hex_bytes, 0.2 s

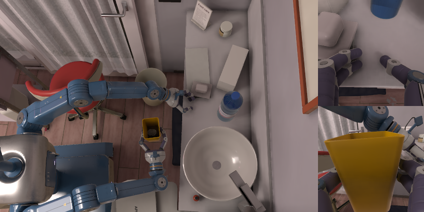R -111 1334 302, -10 -1 100, 100 1 10, 63, tips 0 -43 145, 12 37 146, -12 36 146. L 71 1392 456, 77 64 -8, -9 -2 -100, 30, tips 0 24 145, 12 -23 147, -12 -23 146. Camera 1416, -6 95 30, 100 6 0

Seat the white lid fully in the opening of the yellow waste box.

8008008008008008009F08008008008008008008008008007DC7477D684F8427EFC2A800800800800800800800800800
